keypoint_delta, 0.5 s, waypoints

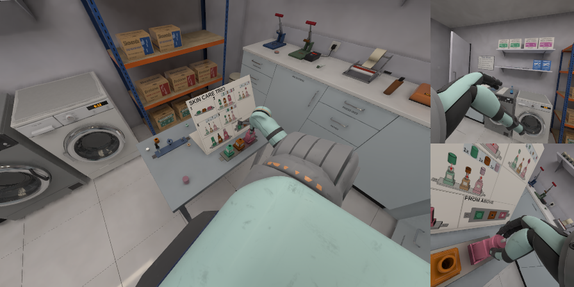R 202 565 543, -1 100 0, 31 0 95, 25, tips 15 22 104, 21 59 106, 6 60 105. L -517 186 -223, -9 46 88, 91 40 -12, 81, tips 13 10 103, 18 -89 104, 3 -89 105. Base. Head -49 51. Camera 656, 0 78 63, 100 -1 0

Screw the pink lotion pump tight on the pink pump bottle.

R499501501486499534517499464t498517494i498490498m500490497 L500500500499500501500500501 B500500500 E500500
